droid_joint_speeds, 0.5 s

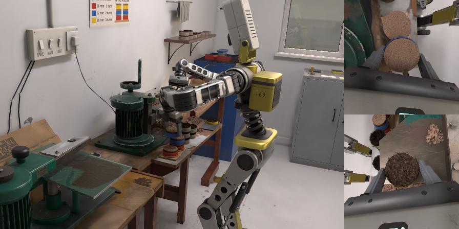R joints 58 32 -46 90 97 -92 124, 456 -77 988, -17 62 -76, 96 27 0, 74. L joints 69 80 -83 131 90 -73 -55, 295 247 904, -6 -25 -97, -97 25 0, 74. Torso joints 418. Base. Camera -474 1751 1518, 44 -85 -30, -88 -47 5

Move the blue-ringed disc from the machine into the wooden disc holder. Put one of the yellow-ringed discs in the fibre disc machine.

[-0.02, 0.00, -0.01, 0.00, -0.01, 0.02, -0.02, 0.38, -0.06, 0.13, -0.02, -0.05, 0.02, 0.06, -0.20, 0.38, 0.000, 0.000, 0.000, 0.000]
